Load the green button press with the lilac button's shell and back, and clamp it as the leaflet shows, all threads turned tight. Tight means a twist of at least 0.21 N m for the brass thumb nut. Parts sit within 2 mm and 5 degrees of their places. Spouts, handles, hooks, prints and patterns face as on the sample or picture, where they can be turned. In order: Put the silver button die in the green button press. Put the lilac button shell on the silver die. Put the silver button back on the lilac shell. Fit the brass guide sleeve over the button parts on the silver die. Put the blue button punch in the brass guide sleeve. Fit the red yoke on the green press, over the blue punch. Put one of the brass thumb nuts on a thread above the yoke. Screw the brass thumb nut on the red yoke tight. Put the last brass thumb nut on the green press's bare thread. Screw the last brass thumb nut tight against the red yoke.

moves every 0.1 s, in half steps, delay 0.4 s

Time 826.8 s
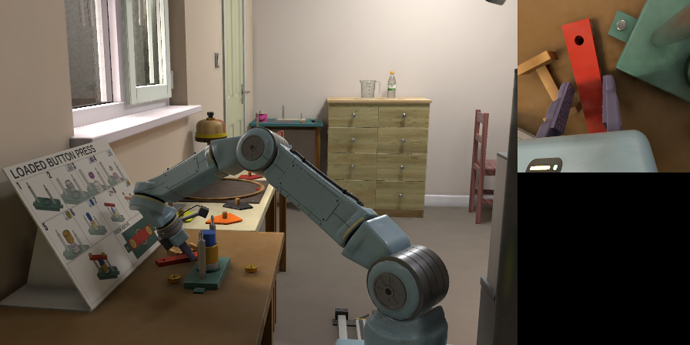C511 R456623579547585524547500412038e501546538

hold
hold
hold
hold
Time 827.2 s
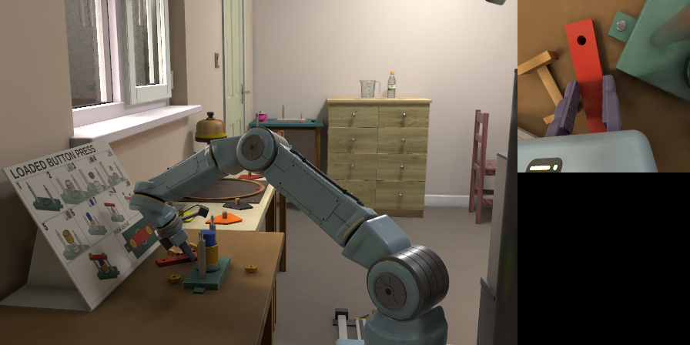C511 R456623579547585524547500412030e501546538

R500494500
R500482500
R500464500
R501448498500498500500
R502428494500494500500
R506412489500486500500
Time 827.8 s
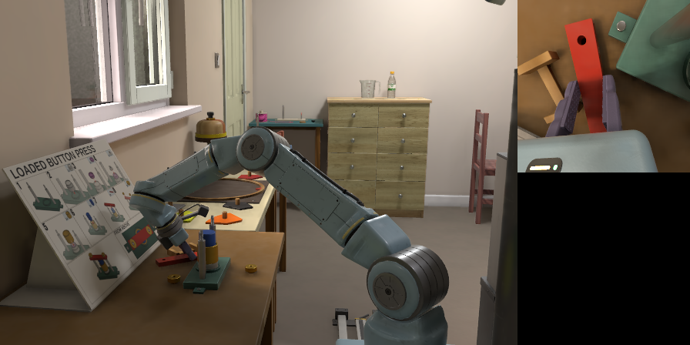C511 R456621579547585524547499412029e501545538

R510420482500476500500e534442475
R512438477500468500500e542442476
R515456475500466500500e542448476
R513464473500466500500e540450475
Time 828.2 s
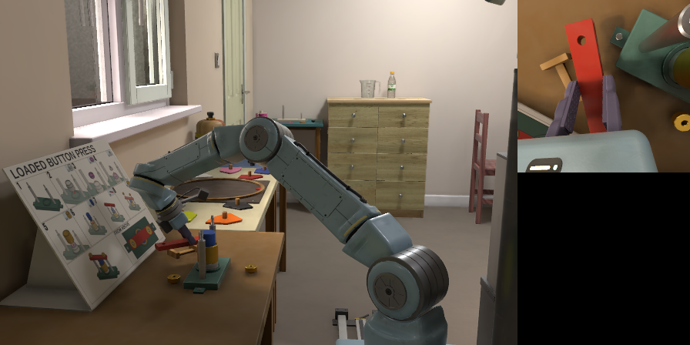C511 R456607578546585527551500414029e504537533

R513470473500466500500e539454477
R513474473500466500500e541458478
R514476471500464500500
R513478473500464500500
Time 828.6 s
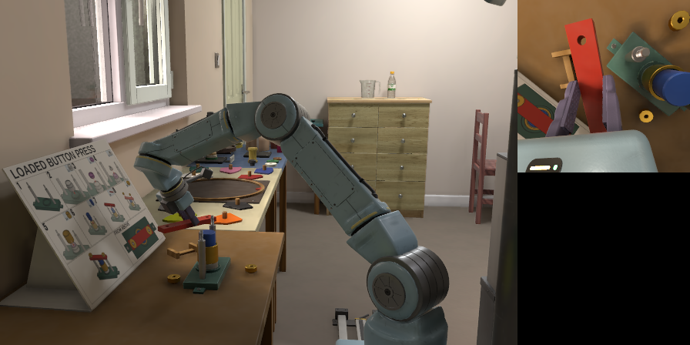C511 R459596573537585537571500430029e513525528

R513480473500464500500
R513480473500466500500
R511480472500466500500
R511484472500466500500
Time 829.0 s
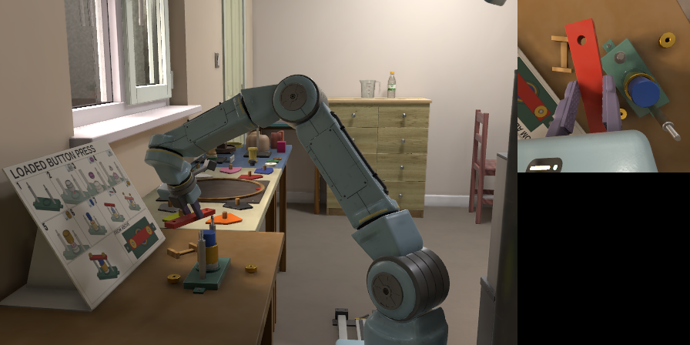C511 R462590567526585546587500451029e522517523

R512492477500470500500
R509500480500476500500
R504502489500486500500
R501500496
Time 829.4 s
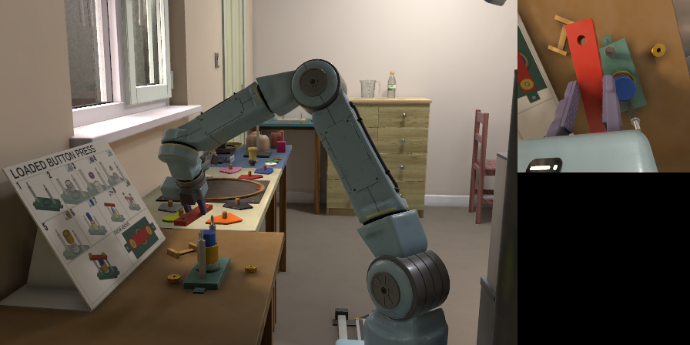C511 R465586561513585551597500476029e531510518

hold
hold
hold
R504500499
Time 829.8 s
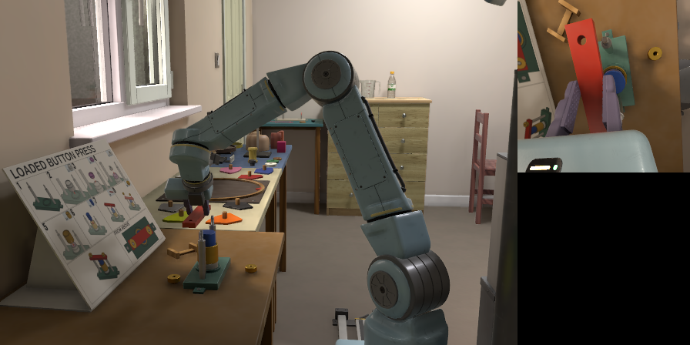C511 R466586558507585553599500488029e534507515

R509500499
R513500500
R513502500
R511502499e511498504
R511500498
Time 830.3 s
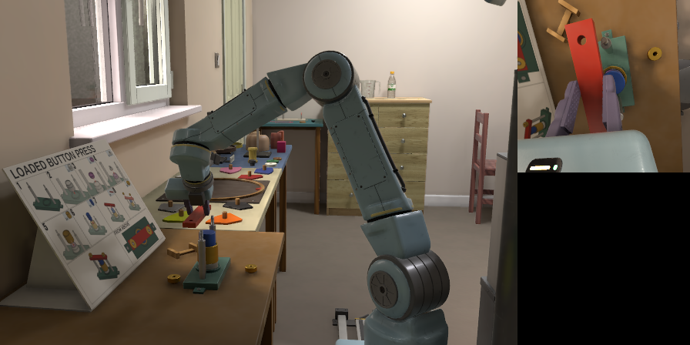C511 R467587558507585553599500487029e535507515

R511502499
R509502499
R509506499
R507508498
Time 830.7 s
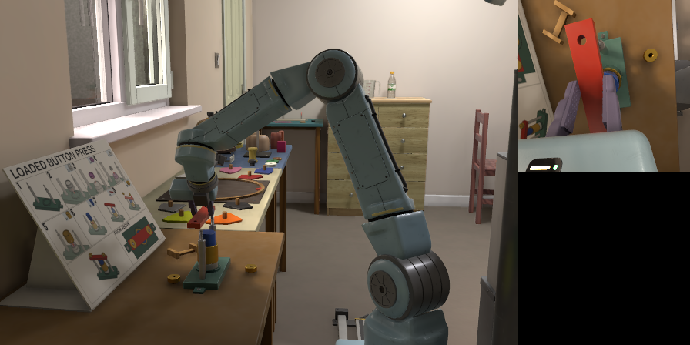C511 R469587558507585553599500487029e537506515

R504510499500498500500
R502510501
R500510500
R500512500
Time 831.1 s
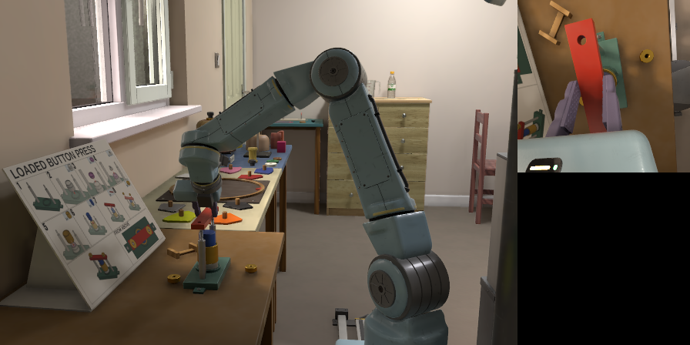C511 R472588558507585553599500487029e538506514

R500512500
R500510500
R500510500
R500510500
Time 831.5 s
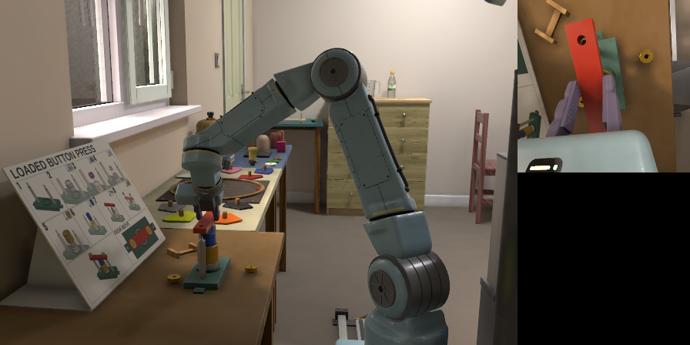C511 R472590558507585553599500488029e537506515

R500510500
R500512500
R500512500
R500508500
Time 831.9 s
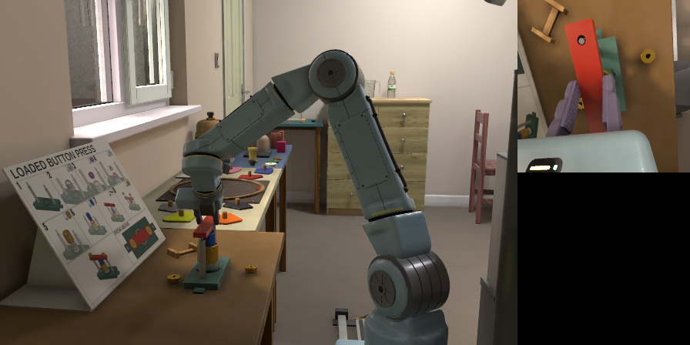C511 R472593558507585553599500488029e537507516

hold
hold
R500504500500500500510
R500502500500500500507
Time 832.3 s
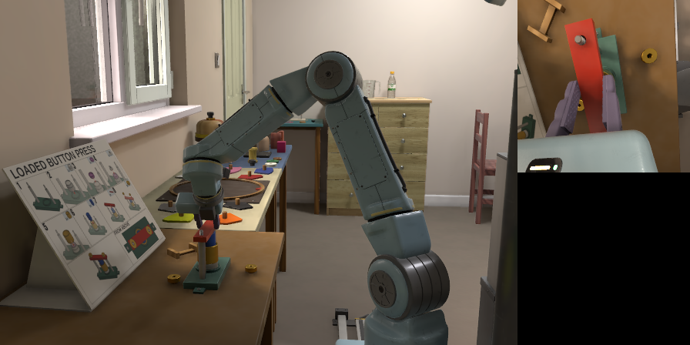C511 R472595558506585553599500488029e536507517

R500500500
hold
hold
hold
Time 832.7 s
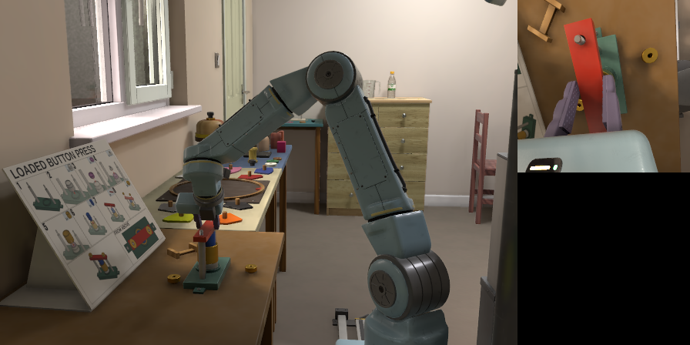C511 R472595558506585552599500488037e536507517

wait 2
R504486499
R508472501498500499505
R523470501489494501500
R537480504476488502500
R556494508466482501500
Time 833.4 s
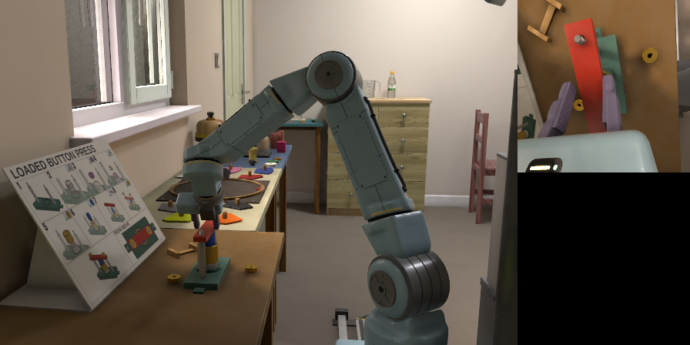C511 R472595558506585553599500488037e537507516

R564506509460478501500e559488501
R573520508456476500500
R576532507452474499500
R567554508459478497500
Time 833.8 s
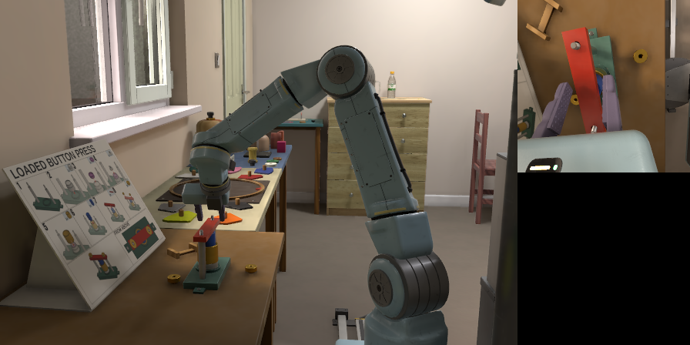C511 R478589558503591542600500494042e546503514

R547574505472486497500
R525582502482492496500
R512578502
R504566499498498499500
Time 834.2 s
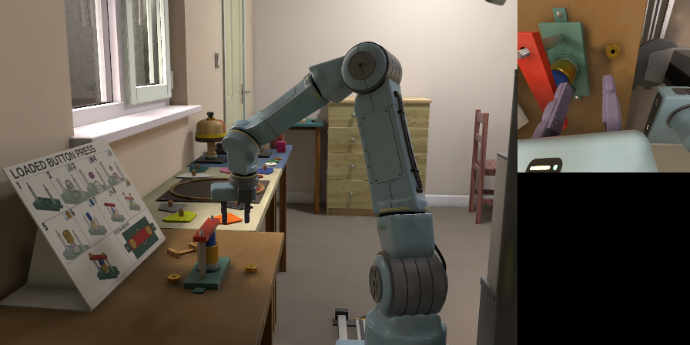C511 R494595560498599511599500513042e557505521

R502550501
R500530500
R500510500
hold
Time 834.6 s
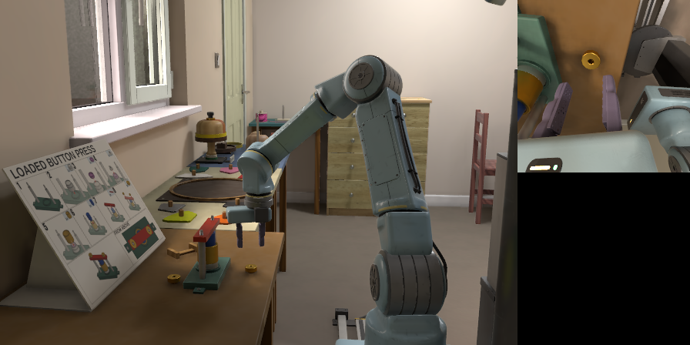C511 R499611560500600500598500518042e556511532

hold
R498502499
R496514501
R496526501
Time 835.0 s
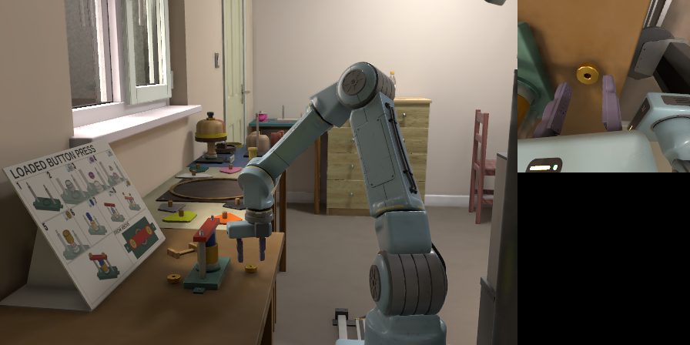C511 R499617560500600500598500519042e555513534

R494530500
R494524500
R496514499
hold
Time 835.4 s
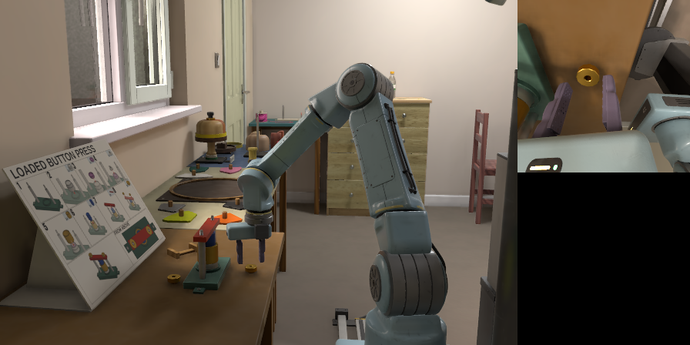C511 R498620561500600500598500518042e554514536

hold
R500500500500500500484
hold
hold
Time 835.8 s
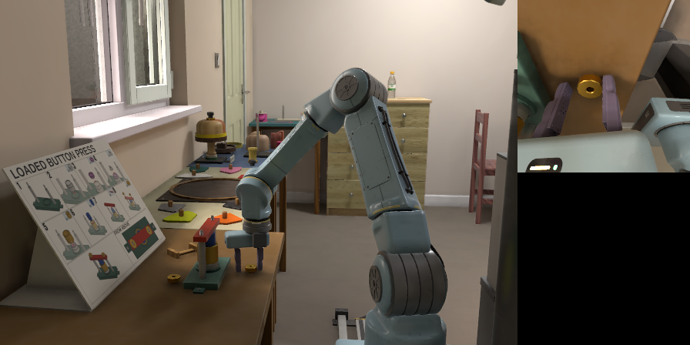C511 R498623560500600500598500518042e552516538

hold
R500500500500500500492
hold
hold
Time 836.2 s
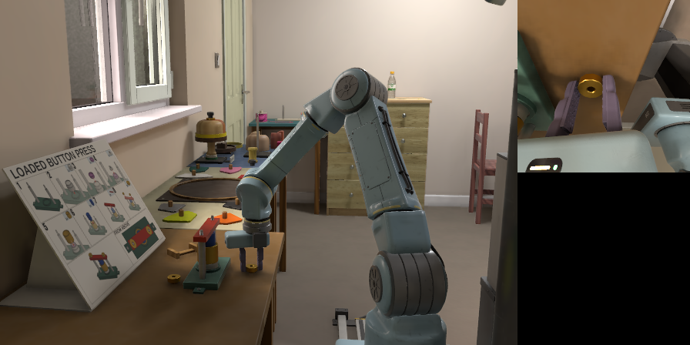C511 R498623560500600500598500518030e552516538

hold
R499492502
R499480502
R500464500
R498448499
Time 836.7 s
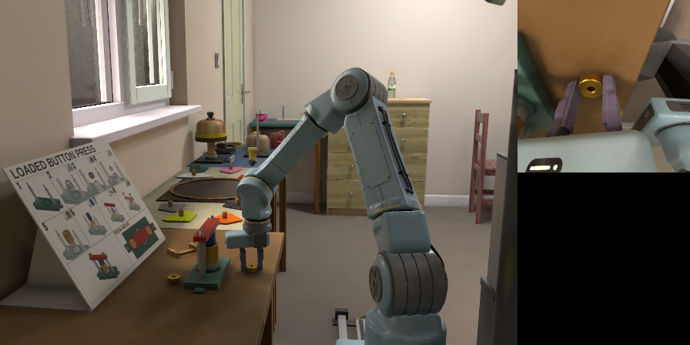C511 R498623560500600500598500518029e552516538

R493430502500498500500e520478471
R487418506498494499500
R472414514498486499500
R453418520500480500500
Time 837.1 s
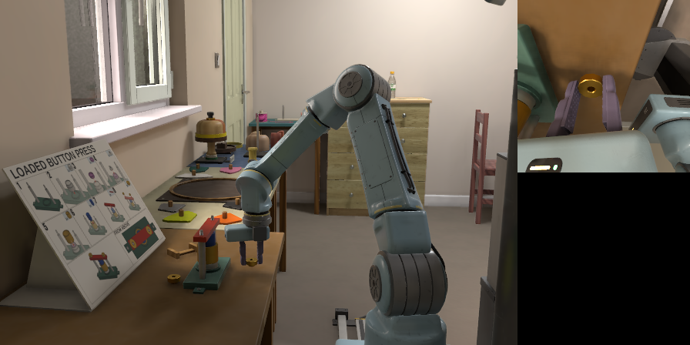C511 R497616560500600500598500519029e555512534

R439430526500474500500
R431438529500468500500
R432452532500468500500
R437462529500472500500
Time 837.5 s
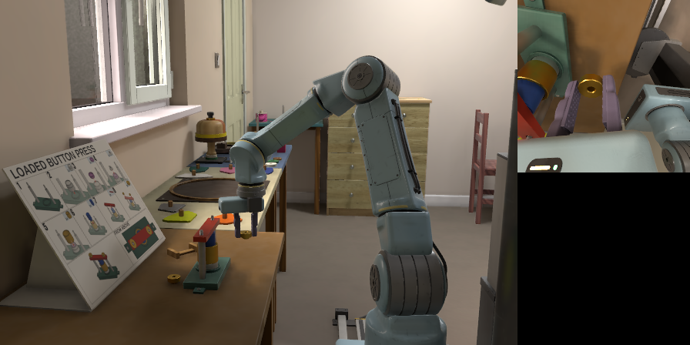C511 R491598563500600500596500528029e556510530

R452480522500480500500
R470496513500486500500
R485502506
hold
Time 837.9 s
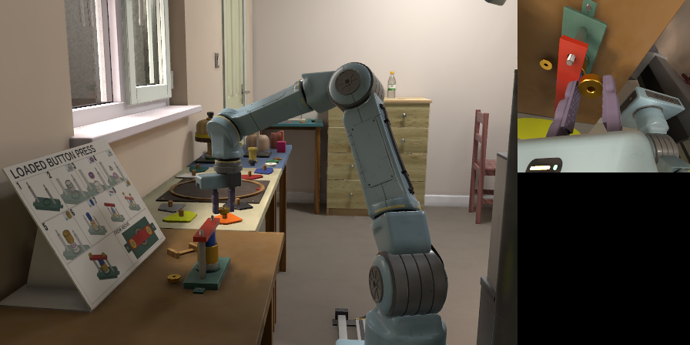C511 R477586570500600499587500549029e548515535

R500500500
hold
hold
R502504501
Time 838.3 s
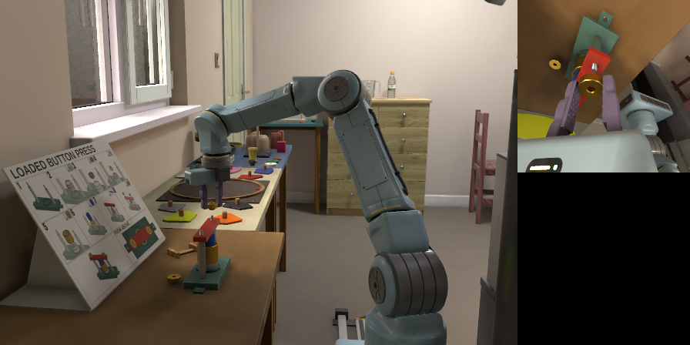C511 R472586571500600499584500554029e544517537

R502508501
R499512502
R499512502
R502512501
R502510501
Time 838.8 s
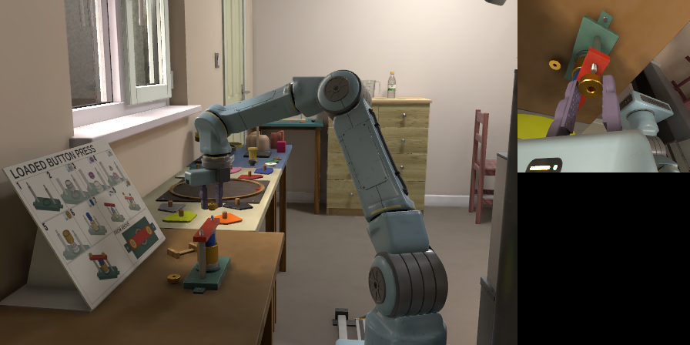C511 R473587572500600499584500554029e544517538

R500510500
R500512500
R500512500
R500510500
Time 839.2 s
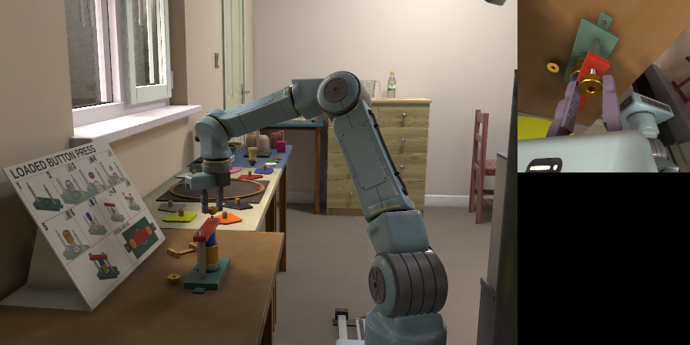C511 R473589572500600499584500554029e544518538

R500510500
hold
R500508500500498500504
hold
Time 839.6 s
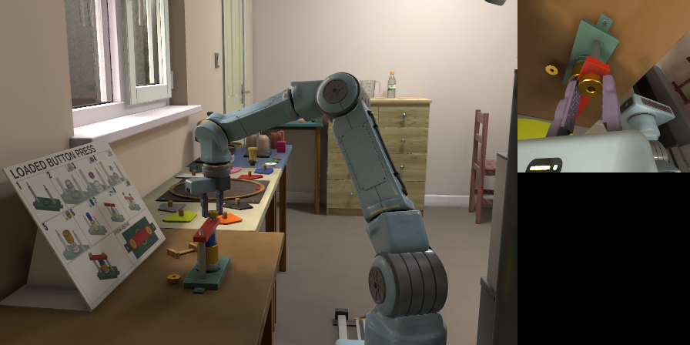C511 R473592572500600500584500554029e544518539

hold
hold
hold
R502506494500544500500e499496496
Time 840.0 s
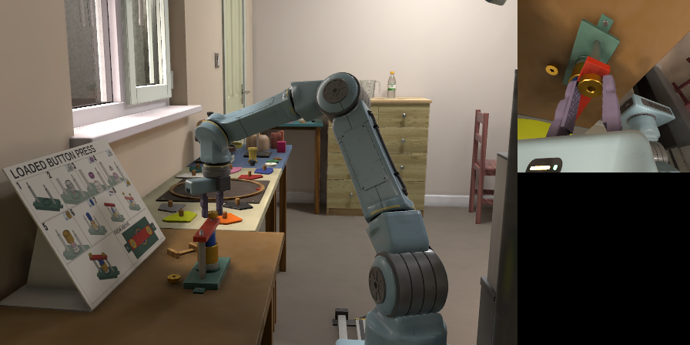C511 R473592572500600500584500555029e544518539

R503504491500586500500
R502504488500602500500
R498504487500604500500
R496504488500604500500
R493504489500604500500
R491504490500606500500
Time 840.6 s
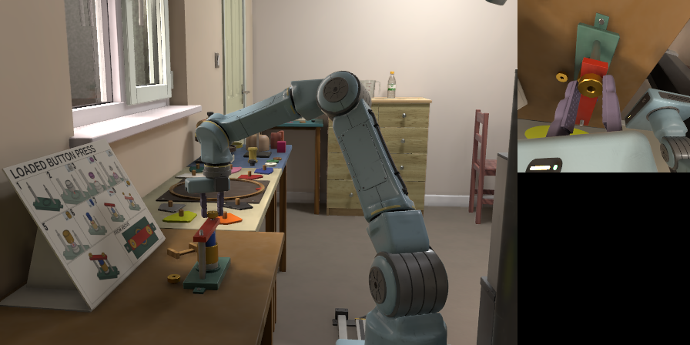C511 R473592570500600500599500517029e543516536

R488504492500606500500e482494483
R487504494499604502500
R486504497499606502500
R484504499500608500500
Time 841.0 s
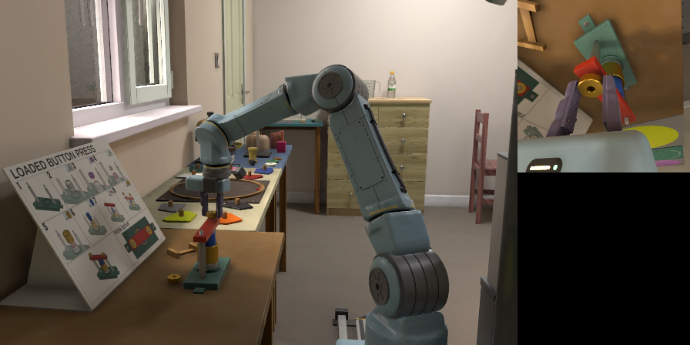C511 R473592568500600500582500443029e539513530

R484504503500610500500
R484504505499610502500
R484504509499610502500
R487504513499610502500
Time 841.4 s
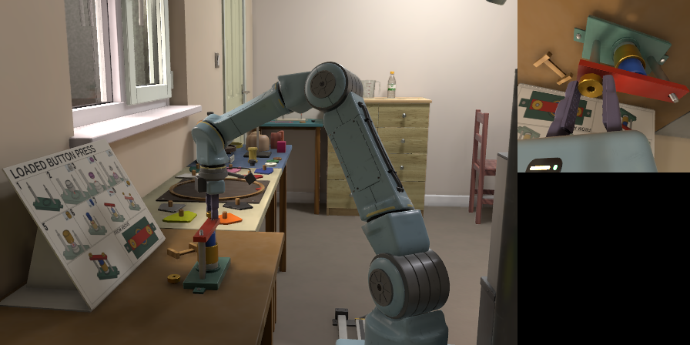C511 R470592566500600500517500401029e535512526

R489504513499610502500e479508495
R492502516499614502500e480508496
R494502517497614501500e479506495
R498502518499614502500e479504493
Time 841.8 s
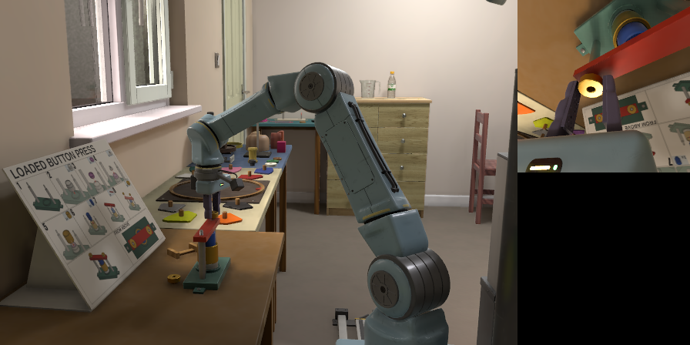C511 R468592567500600500440500420029e530512522

R502502518500612500500
R505502516500614500500
R508502515499616502500
R510502514500614500500
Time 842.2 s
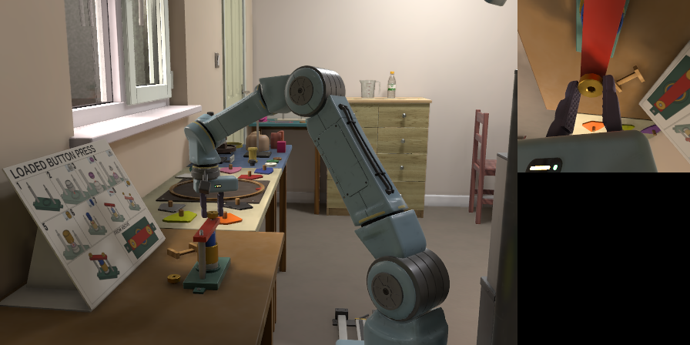C511 R466592569500600500400500491029e525513520

R513502511500614500500
R515502507500614500500
R515502505500614500500e491498484
R516502501500614500500
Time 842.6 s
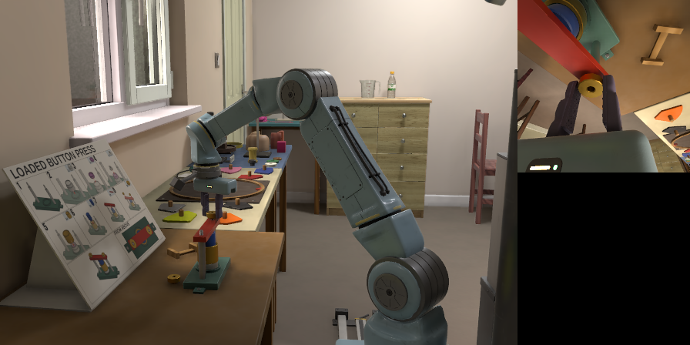C511 R467592572500600499428500570029e521514517

R515502499500616500500
R515502494500614500500
R511502491498614499500
R509502492498588499500
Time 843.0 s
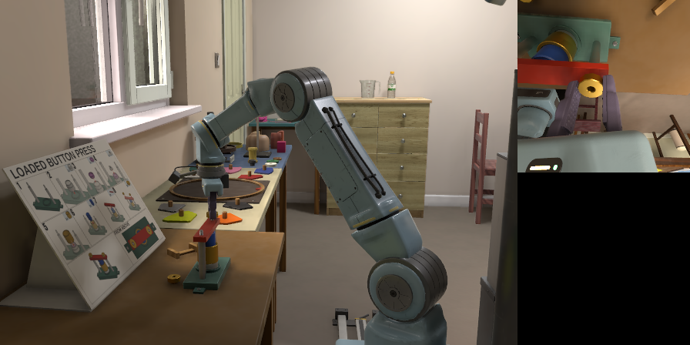C511 R470592573500600500505500600029e519513513

R503502497500542500500
hold
hold
R500502500500500500510
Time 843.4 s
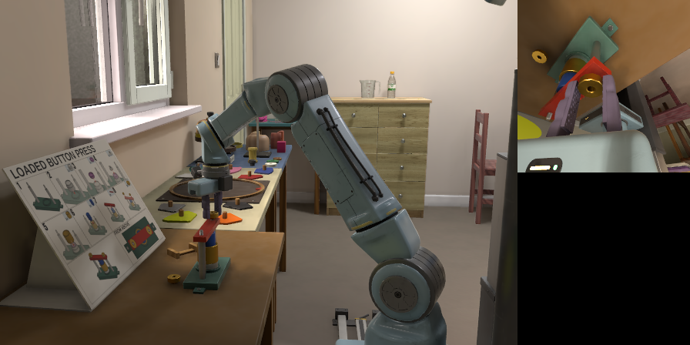C511 R473592572500600500578500563029e515513508

R500502500500500500508
hold
hold
R499500502500492500500
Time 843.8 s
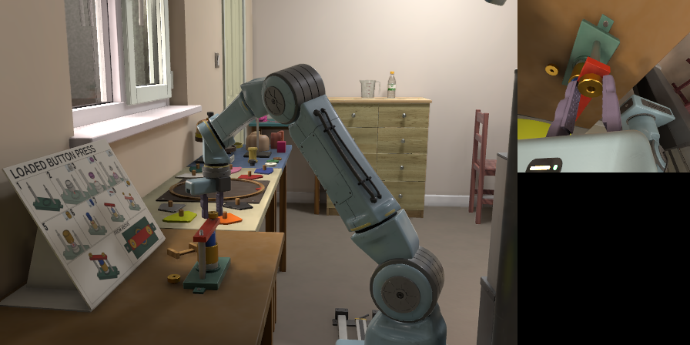C511 R473592572500600500584500555029e515513507

R497500508500454500500
R496500513500414500500
R491498514500394500500e521500532
R486500510500388500500
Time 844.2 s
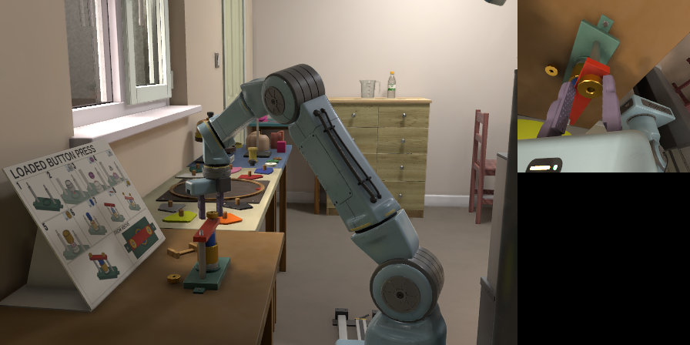C511 R473592572500600500584500555037e515513508

R484500505502388501500
R483500501500386500500
R484498497500388500500
R483500494500388500500
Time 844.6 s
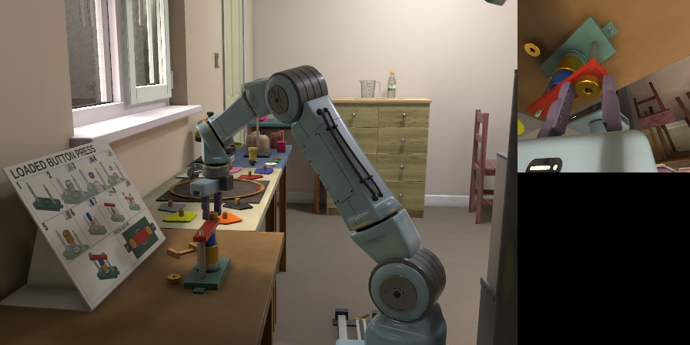C511 R471592574500600500534500594037e518513514

R485502489502388501500
R487502487502386501500e518500517
R492500485501386498500e520500517
R495500484501388498500
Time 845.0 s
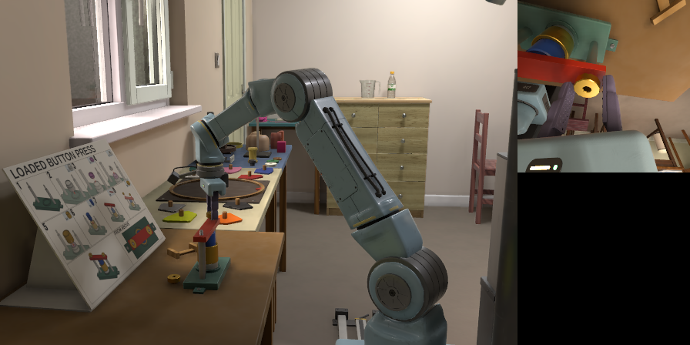C511 R468592574500600500452500588037e521514518

R498500482500386500500
R501500484500386500500
R505500485500388500500
R508500484500390500500
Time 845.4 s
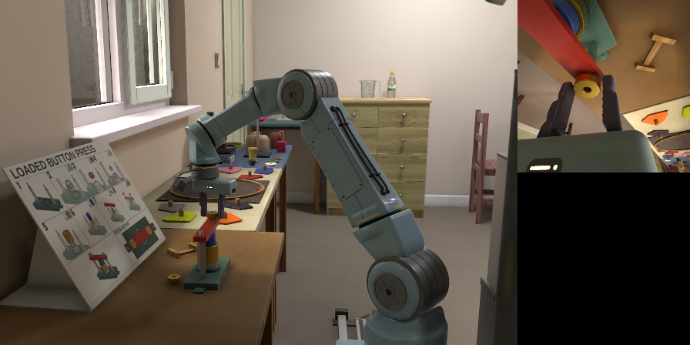C511 R465592571500600500402500521037e524514521

R511500487502392501500
R513500492502392501500e529496514
R515500492501394498500e530498517
R516500497501394498500
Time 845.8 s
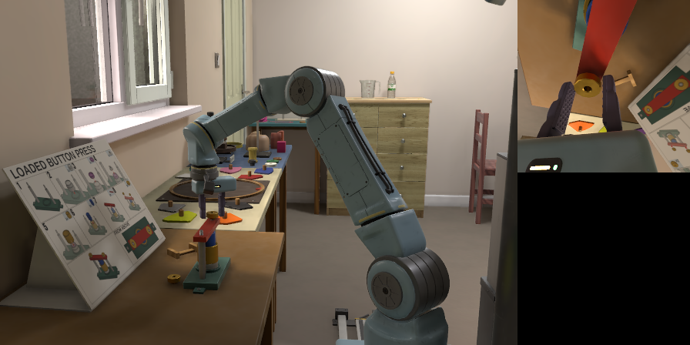C511 R466592568500600499420500440037e529513523

R515502499500392500500
R518502504500392500500
R517500506500396500500
R514500509500396500500
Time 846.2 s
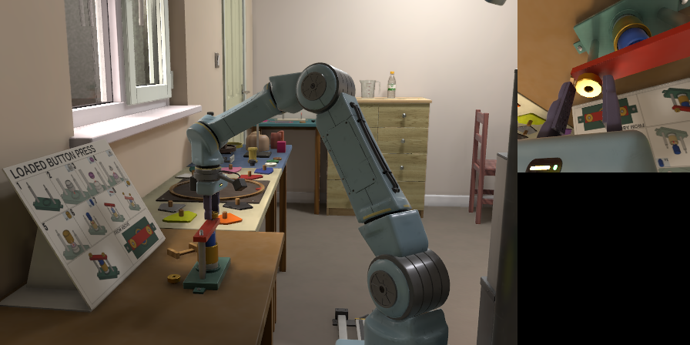C511 R469592566500600500488500401037e535512526

R511500512500398500500
R508500513500396500500e524512529
R506500513500396500500e521516532
R505502516500398500500
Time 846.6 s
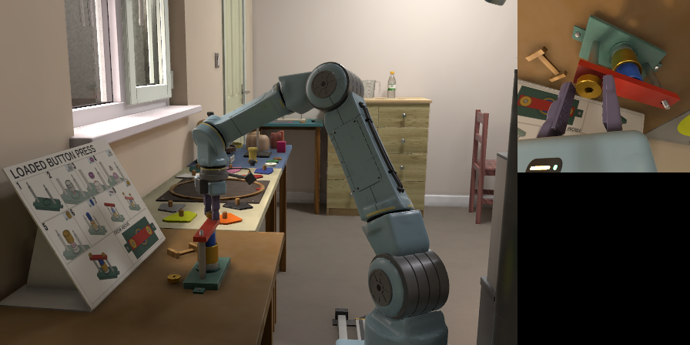C511 R472592566500600500564500423037e540513529

R499500515500398500500
R494500513500398500500
R490500509500416500488e508524532
R494502504500456500500e507518523
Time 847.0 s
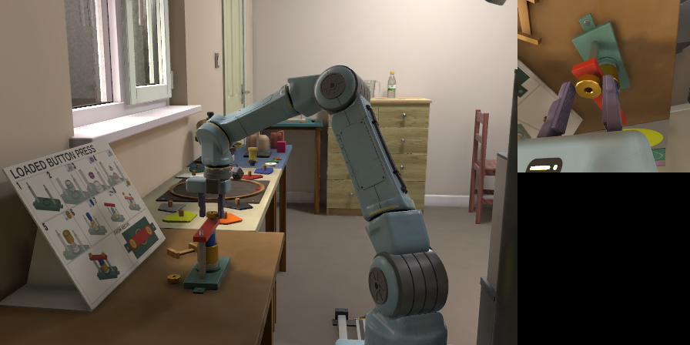C511 R474592569500600500600500490037e544516535

R499500502
hold
R500500500500502500493
hold
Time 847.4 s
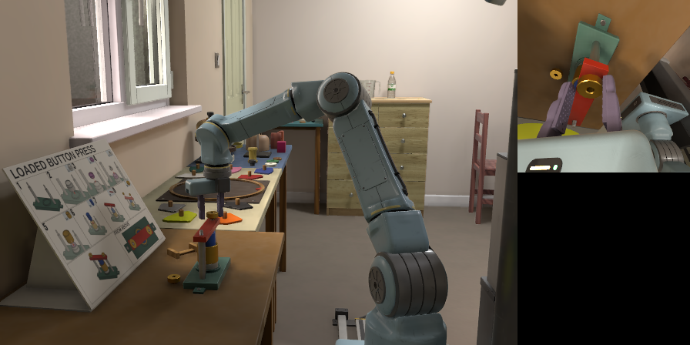C511 R473592572500600500585500553033e546520541

hold
R502500494500544500500
R503500491500586500500
R502500488500602500500
